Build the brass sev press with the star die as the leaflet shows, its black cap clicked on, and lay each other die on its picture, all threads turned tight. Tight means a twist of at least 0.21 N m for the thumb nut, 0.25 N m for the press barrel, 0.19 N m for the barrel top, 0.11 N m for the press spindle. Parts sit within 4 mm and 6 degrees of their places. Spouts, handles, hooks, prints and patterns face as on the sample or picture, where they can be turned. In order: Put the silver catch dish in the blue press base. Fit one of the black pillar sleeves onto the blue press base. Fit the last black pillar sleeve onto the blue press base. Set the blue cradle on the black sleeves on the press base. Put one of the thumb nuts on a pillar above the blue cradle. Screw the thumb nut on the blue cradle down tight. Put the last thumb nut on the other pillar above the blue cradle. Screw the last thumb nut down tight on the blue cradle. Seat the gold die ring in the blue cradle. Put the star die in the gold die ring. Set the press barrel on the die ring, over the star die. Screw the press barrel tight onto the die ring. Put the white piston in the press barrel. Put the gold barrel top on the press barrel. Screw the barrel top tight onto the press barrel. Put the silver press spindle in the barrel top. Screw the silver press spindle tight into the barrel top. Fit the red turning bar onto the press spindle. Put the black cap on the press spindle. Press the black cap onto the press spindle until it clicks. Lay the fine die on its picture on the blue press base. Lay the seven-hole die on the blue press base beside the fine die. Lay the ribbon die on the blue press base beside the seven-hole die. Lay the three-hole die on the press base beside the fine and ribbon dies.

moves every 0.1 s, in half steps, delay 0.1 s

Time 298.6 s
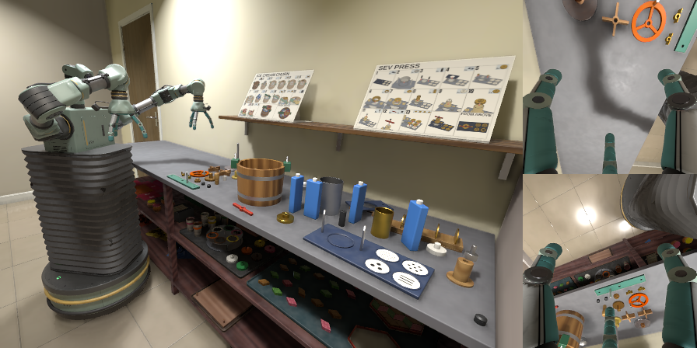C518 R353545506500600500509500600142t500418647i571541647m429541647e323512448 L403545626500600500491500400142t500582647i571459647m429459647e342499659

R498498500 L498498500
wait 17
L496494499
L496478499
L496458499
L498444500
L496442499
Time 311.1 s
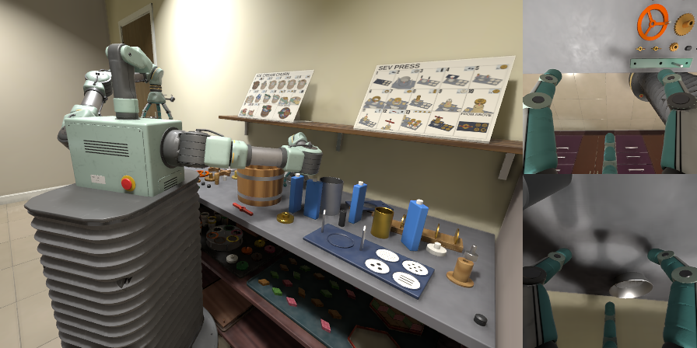C518 R551602539512593534442480579120t500432647i558534647m441534647e541550448 L360534580500600500597500477142t500582647i571459647m429459647e322493523

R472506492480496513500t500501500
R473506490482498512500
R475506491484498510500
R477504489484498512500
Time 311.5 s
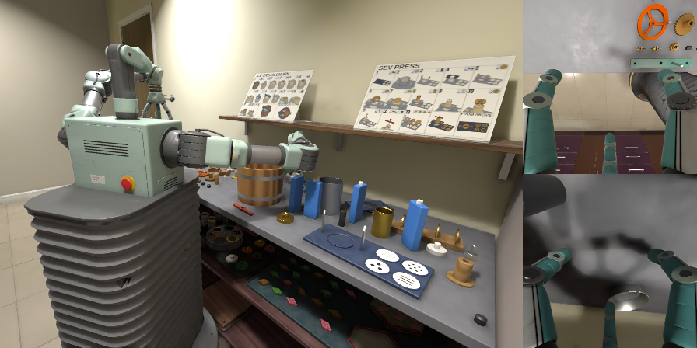C518 R546603538505597522441485579120t500431646i558534647m441534647e539549454 L360534580500600500597500477142t500582647i571459647m429459647e322493523

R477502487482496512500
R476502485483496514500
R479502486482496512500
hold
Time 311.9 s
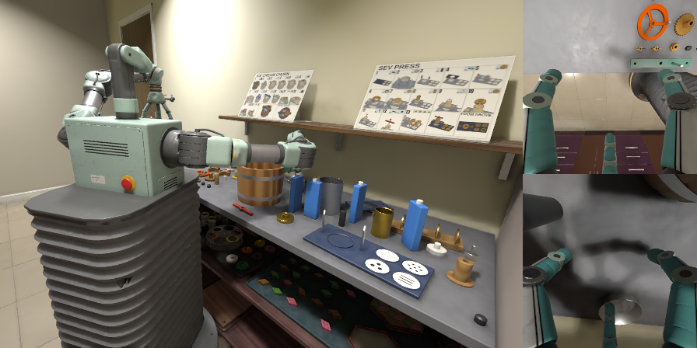C518 R543604536498599512440489579120t500432646i558534647m440535646e538548458 L360534580500600500597500477142t500582647i571459647m429459647e322493523

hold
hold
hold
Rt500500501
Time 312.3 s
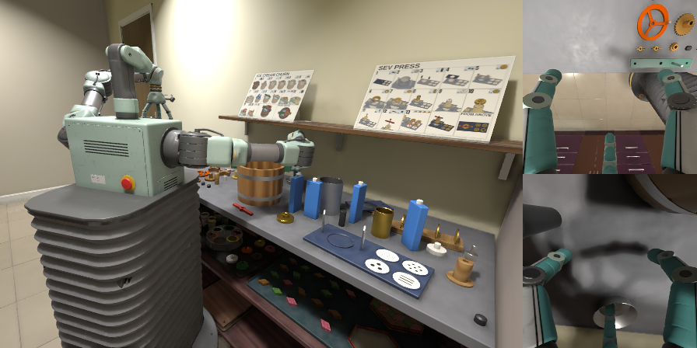C518 R541604534495600507440491579120t500432646i558534647m441534646e537548460 L360534580500600500597500477142t500582647i571459647m429459647e322493523

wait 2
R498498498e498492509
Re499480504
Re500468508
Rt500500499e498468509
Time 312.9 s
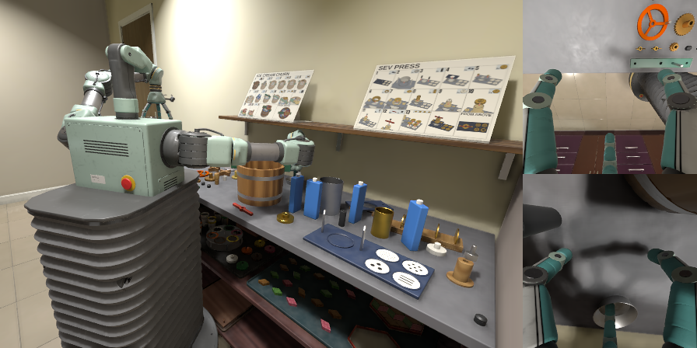C518 R541604535495600507440491579120t500432647i558534647m441534646e537546460 L360534580500600500597500477142t500582647i571459647m429459647e322493523

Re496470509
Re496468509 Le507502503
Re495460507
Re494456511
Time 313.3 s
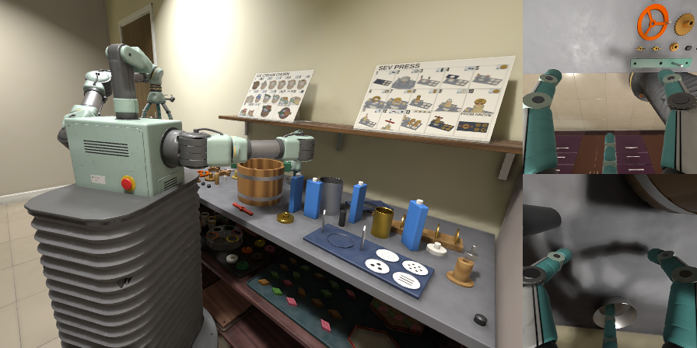C518 R541604535495600507440491579120t500432646i558534647m441534646e537542460 L360534580500600500597500477142t500582647i571459647m429459647e322493523

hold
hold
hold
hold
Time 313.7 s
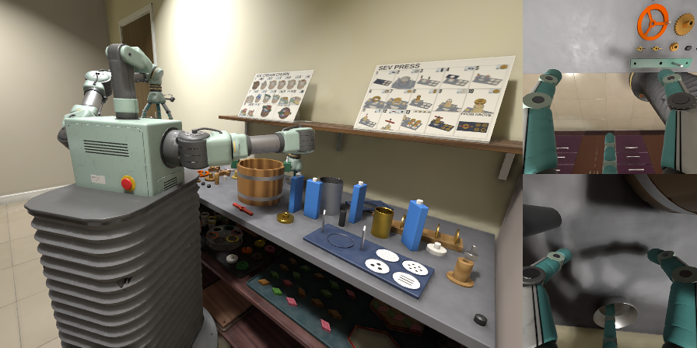C518 R541604535495600507440491579120t500432646i558534647m441534646e537536460 L360534580500600500597500477142t500582647i571459647m429459647e322493523

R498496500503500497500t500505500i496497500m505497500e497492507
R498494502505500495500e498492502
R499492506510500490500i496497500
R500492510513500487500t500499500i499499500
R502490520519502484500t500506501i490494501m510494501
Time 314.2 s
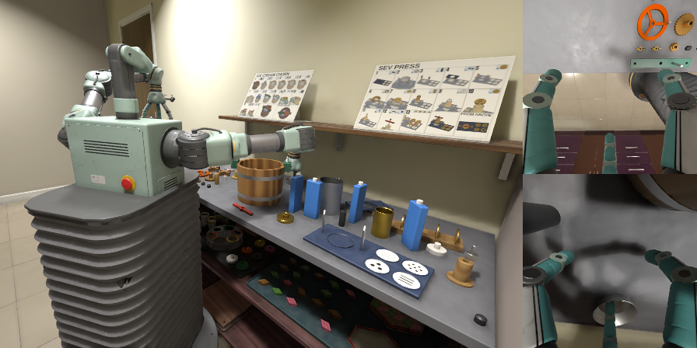C518 R541604535498600509439491579111t500436646i555531646m445532646e537535459 L360534580500600500597500477142t500582647i571459647m429459647e322493523

R507490529523502483500t500501500i499500500m501499500
R510490547523502483500t500506501i491495501m508495501
R514492564519500485500t500499500i504503500m496502500
R518494580
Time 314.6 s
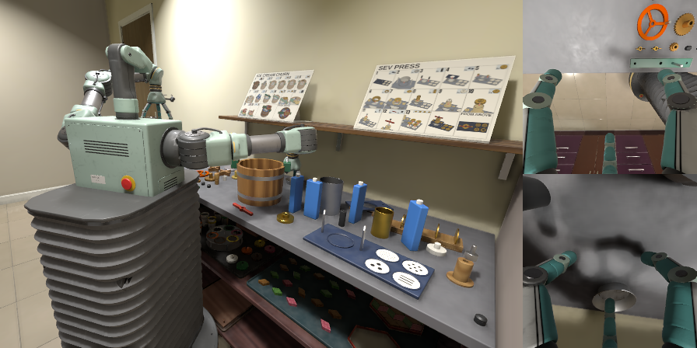C518 R543603540508597521439488578102t500439647i550529647m450529647e538535458 L360534580500600500597500477142t500582647i571459647m429459647e322493523

R521498585502500498500i505503499
R518502570489500505500
R513504548479500509500
R505504523477500509500
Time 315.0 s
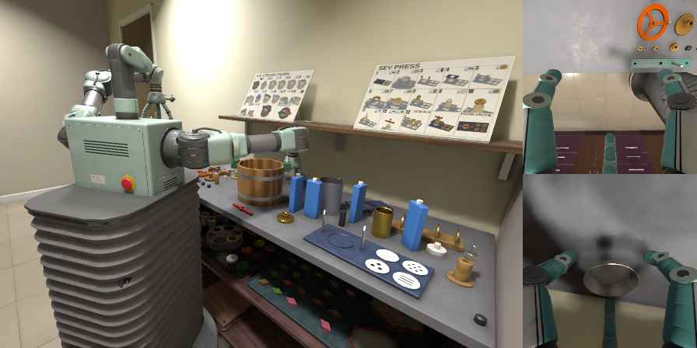C518 R546603555510597523439487578107t500438647i553531647m447531647e532537471 L360534580500600500597500477142t500582647i571459647m429459647e322493523

R500502510479500509500
R498502500485500505500
R498500498489500505500
hold
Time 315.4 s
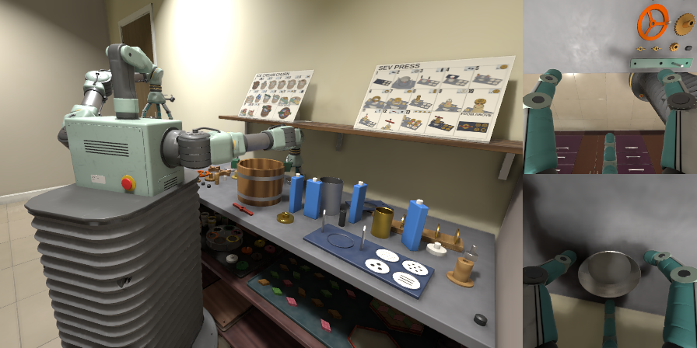C518 R547604558504599511439494579107t500438647i554531646m447531647e522538484 L360534580500600500597500477142t500582647i571459647m429459647e322493523

hold
hold
hold
hold
hold
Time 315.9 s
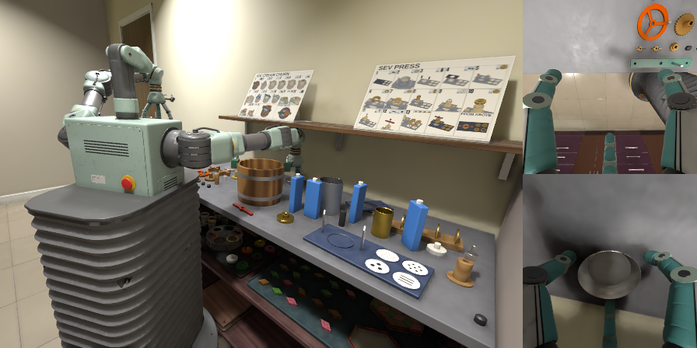C518 R547604558503600508439495579107t500438647i554531646m447531647e520538487 L360534580500600500597500477142t500582647i571459647m429459647e321493523

R494494493
hold
hold
hold
hold
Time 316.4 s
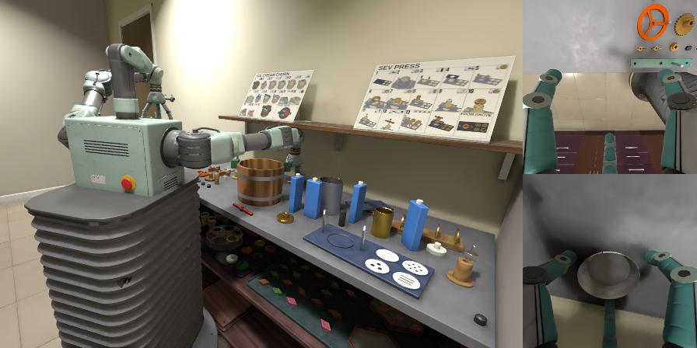C518 R547604557503600508439495579107t500438647i554531646m447531647e521538486 L360534580500600500597500477142t500582647i571459647m429459647e322493523

Rt500507500i496498500m503499500
R497496495t500508500i495497500m503498500
Rm503498500
Rt500501500i495497500m504498500
Ri495497500m504498500
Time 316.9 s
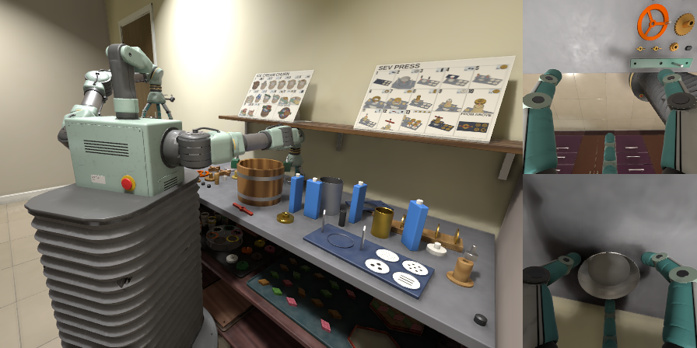C518 R547604557503600508439495579098t500445647i550529646m449529647e521538486 L360534580500600500597500477142t500582647i571459647m429459647e322493523

Rt500499500i495497500m504498500
Rt500502500i495497500m504498500
Rt500503500i495497500m504498500
Rt500503500i496497500m504498500
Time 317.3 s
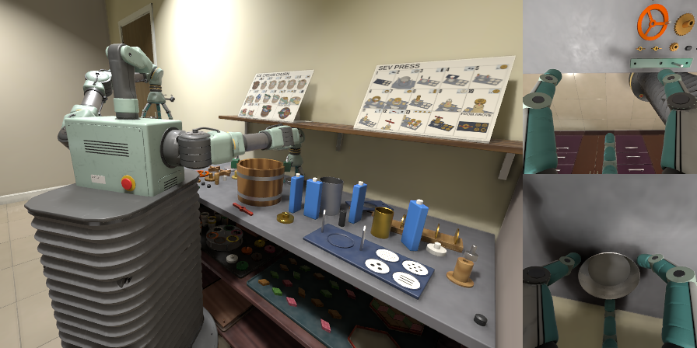C518 R547604557503600508439495579091t500445647i544526646m453527647e521538486 L360534580500600500597500477142t500582647i571459647m429459647e322493523

Rt500503500i496497500m504498500
Rt500504500i496498500m504497500
Rt500504500i496498500m504497500
Rt500505500i496498500m504497500
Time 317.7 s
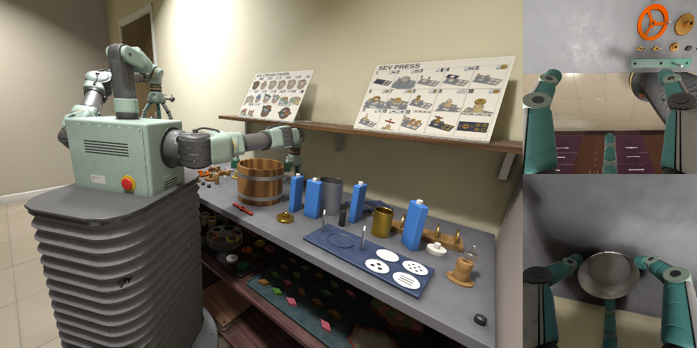C518 R547604557503600508439495579081t500449647i540522646m457525647e521538486 L360534580500600500597500477142t500582647i571459647m429459647e322493523

Rt500502500i497499500m503499500
Rt500505499i493496499m507496499
Ri492496499m508496499
Rt500506499i492495498m509495498
Ri492495499m508495499
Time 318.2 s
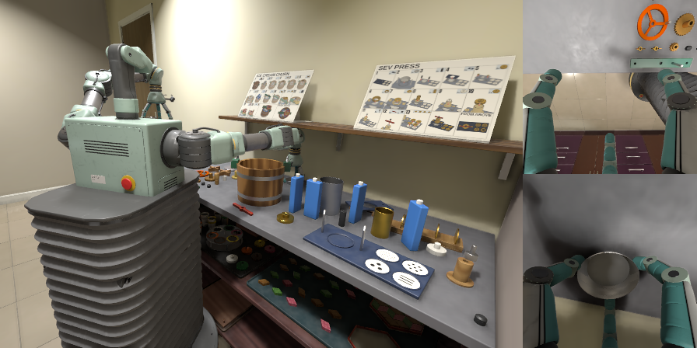C518 R547604557503600508439495579077t500452646i538522647m459524647e521538486 L360534580500600500597500477142t500582647i571459647m429459647e322493523

hold
Rm508496499
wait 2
R502494498507500496500
R506492499517500494500
